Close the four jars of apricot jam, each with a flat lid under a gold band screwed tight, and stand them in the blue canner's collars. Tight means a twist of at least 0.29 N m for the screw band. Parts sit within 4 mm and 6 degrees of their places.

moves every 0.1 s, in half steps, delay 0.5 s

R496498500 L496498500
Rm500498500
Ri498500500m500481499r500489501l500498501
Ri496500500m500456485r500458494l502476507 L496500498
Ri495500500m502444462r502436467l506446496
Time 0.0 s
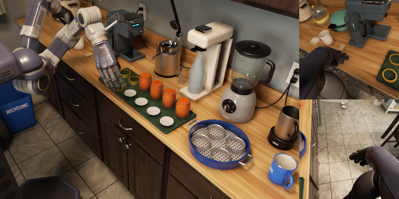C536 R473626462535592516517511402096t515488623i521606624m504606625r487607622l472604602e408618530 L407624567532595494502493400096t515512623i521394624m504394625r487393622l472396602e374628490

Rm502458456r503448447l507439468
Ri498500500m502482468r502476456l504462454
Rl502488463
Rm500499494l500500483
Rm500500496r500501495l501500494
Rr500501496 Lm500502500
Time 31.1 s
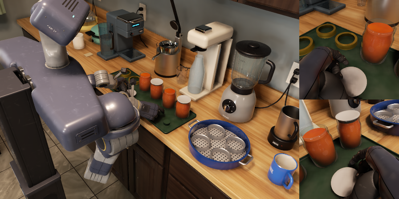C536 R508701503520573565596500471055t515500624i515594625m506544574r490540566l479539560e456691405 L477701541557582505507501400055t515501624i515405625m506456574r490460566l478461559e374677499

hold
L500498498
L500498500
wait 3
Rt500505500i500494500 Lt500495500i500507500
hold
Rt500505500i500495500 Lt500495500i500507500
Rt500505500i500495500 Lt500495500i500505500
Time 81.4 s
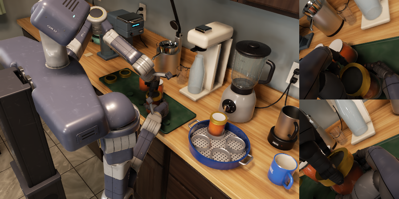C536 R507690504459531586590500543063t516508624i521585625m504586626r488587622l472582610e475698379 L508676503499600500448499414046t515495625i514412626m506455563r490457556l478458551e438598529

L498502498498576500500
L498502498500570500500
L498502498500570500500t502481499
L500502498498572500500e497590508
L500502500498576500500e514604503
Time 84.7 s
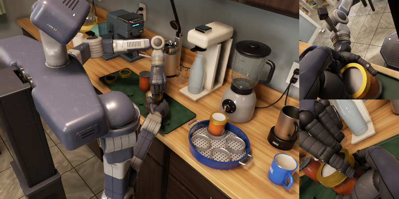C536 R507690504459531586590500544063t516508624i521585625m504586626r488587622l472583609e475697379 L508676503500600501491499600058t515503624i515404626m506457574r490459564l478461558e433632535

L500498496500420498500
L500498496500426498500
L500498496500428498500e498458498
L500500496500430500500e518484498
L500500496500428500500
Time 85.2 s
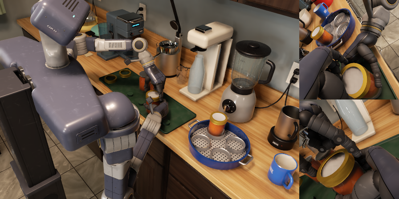C536 R507690504459531586590500544063t516508624i521585625m504586626r488587622l472583609e475698380 L507676503499600501419499558058t515503624i515404626m506457574r490460566l479461559e412625538

L500498498500422500500
L502496498500414500500
L502498498500406500500e591488485
L500500498502398500500
Rt500533495i500482498r500495499l501499500 L500500498502394500500e613500465
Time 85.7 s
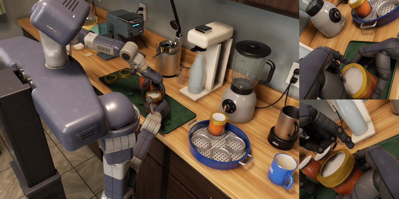C536 R507690504459531586590500544063t516508624i521585625m504586626r488587622l472583609e475698380 L507676503499600501400500493058t515503624i515404626m506457574r490460566l479461559e413615538

L500500498500394500500e608500456
L498502498500394502500e599476446
L498502498500394504500e589448437
L498500496500394502500e576436431
L498498496500392502500e560446434
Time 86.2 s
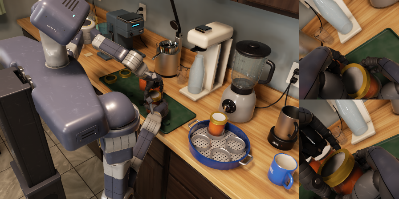C536 R507690504459531586590500544063t516508624i521585625m504586626r488587622l472583609e475698380 L508676503500600500442500419058t515503624i515404626m506457574r490460566l479461559e437614533

L498498498500392500500e549468445
L500500498500394500500e536486458
L500500500500424500500
L498500498500468500500
L496500498
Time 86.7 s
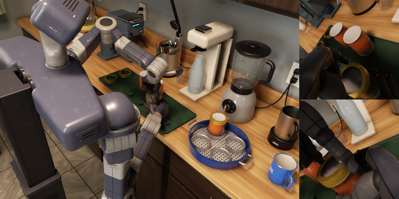C536 R507690504459531586590500544063t516508624i521585625m504586626r488587621l473583609e475698380 L508676503500600500538500407058t515503624i515404626m506457574r490460566l479461559e459602517

hold
hold
Rr500494500l499499500 Lt500491500i500509500
L498498500498500500500t500488500i500511500
Lt500489500i500510500
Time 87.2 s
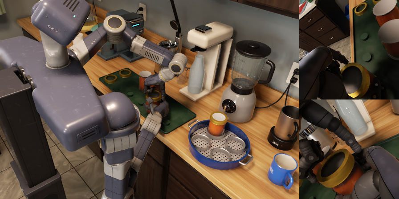C536 R507690504459531586590500544063t515508624i521585625m504586626r488587621l473583609e475698379 L508676503500600501587501450058t515503624i515404626m506457574r490460566l479461559e464601512

Lt500498500i500502500r500500499
L498498498500530500500t501491501i501509501m500500497r500500497l500500498e496484496
L498498498500574498500t501484500i501517500
L498498498500600498500t500483500m500500497r500500497l501500497
L498498500500608500500t499481499i501518499m500500497r500500497e460464520
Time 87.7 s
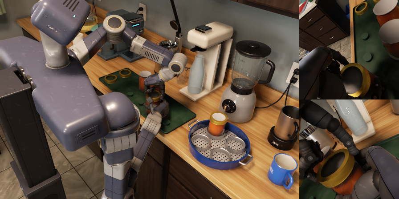C536 R507690504459531586590500544063t515508624i521585625m504586626r488587621l472583609e475698379 L508676503500600500587500450047t515496624i515411625m506457574r490460566l479461559e464601512

L498498500500610500500i501519499m500500497r500500497l501499498e447484537
L498500498500608500500m500500497r500500497l500500498e435516558
L498500498500608498500i502518499m500500497r500500497l500500498e418528568
L498498500500608498500
L496498498500604498500m500500497r500499497l500499498e395524556
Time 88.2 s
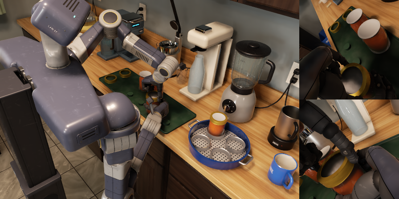C536 R507690504459531586590500544063t515508624i521585625m504586626r488587621l472583609e475698380 L508676503500600499536499407046t516495625i515412626m506456570r490460562l479461556e458594515

L498498498500600498500e390542553
L498498498500592500500m500500497l500499498e399552542
L498498498498584500500
L500498498498578500500i501519499m500499498r499499499l500499499
Rt501536494i499482498r501494500l501498500 L500498498498572498500
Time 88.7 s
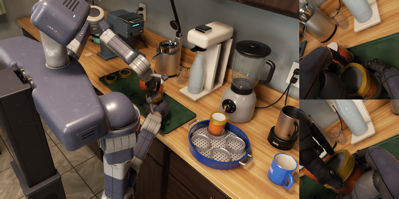C536 R507690504459531586590500543063t515507624i521585625m504586626r488587621l472583609e475698379 L507677503499600500438500422045t516494625i515412626m506456566r490460559l479460553e435598530

Rt501537494i499481498m501488498 L500498498498568498500
L500498500498566500500r500498499
Rt501536494m500489498l500499500 L500498500498566500500e489544507
L500498500498570500500e505550506
L500498498498572500500
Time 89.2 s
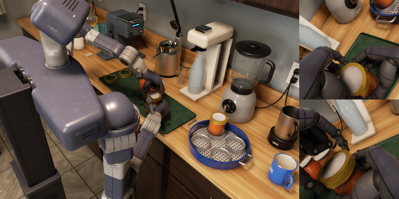C536 R507690504459531586590500543063t515507624i521585625m504586626r488587621l472582609e475698379 L507677503499600501401499490045t515494625i515411626m506456563r490459556l478458551e414607537

Rt501535494i499482498 L500498498498576498500
L500498498500590500500e556548497
L500498496502604500500
Rt501534494r500495500 L502498496500610500500e601518480
L500498496500604500500
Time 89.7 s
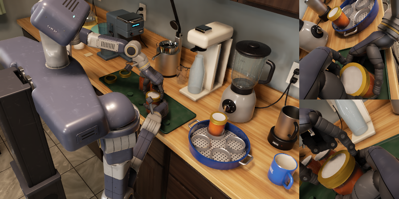C536 R507690504459531586590500543063t516507624i521585625m504586625r488587621l472582609e475698380 L507677503499600500415499552046t515494625i515411626m506455562r490457556l478458551e412620538

L500498496500580500500e580496474
Rt499533495i500483499e498506504 L498498498502554500500t495482499
L496500498502528500500t491482499
Rt496531496 L500500498502510500500
Rt495530496m501489499 Lt490483498i503518499
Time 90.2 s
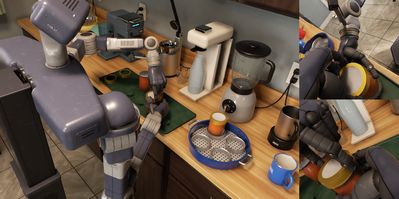C536 R508690504459531586590500543063t517507624i520585625m504586625r488587621l472582609e475697379 L508677503500600499492501600045t518494625i514412625m506455562r490457556l478458551e433628535

hold
R500498498500500500500t495532494i500480498m501489498 Lt489483498
hold
R496498498
Rt494532494
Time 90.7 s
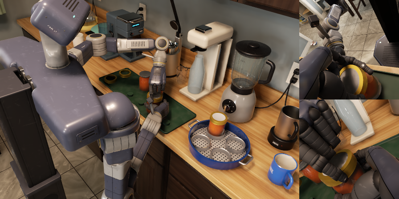C536 R508690504460531586591500542063t518508625i520586625m504586625r487587622l472581609e475698379 L507677503500600499517501599044t520493625i514413625m506455562r490457556l478458551e440628532

R494500499t495526497i500484499m501491499 Lt494487499i502514500
Rt498510500i500494500m500496500r500498500 Lt497495500i501505500
Rt500499500i500501500m500501500r500501500l500501500 Lt500501500i500499500
Rt500498500i500502500m500502500r500502500l500502500 Lt500502500i500498500
Rt500497500i500503500m500503500r500503500l500504500 Lt499503500i500497500
Rt500497500i500504500m500504500r500504500l500505500 Lt499503500i500496500
Rt499489500i500510500m500510500r500511500l500515496 Lt498510500i500490500m500501505r500501502l500500502
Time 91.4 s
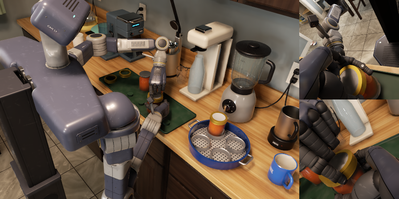C536 R508690504461531587591501541064t518508625i520586625m504587625r487587622l472581609e475698379 L507677503500600499516501599044t518493625i515413626m506455562r490457556l478458551e440628532

Rt498490500r500509500 L498500498500500500500t497510500i500492500m500502507r500502506l501502505
Rt498493500 Lt497506500i500496500m500501509r500502504l500501503
Rl500503499 Lm500500506r500503504l501502505
Rt499501500 L498496498t500498500m500499504r500502504l500501504
L498486498500490500500t500499500m500499503
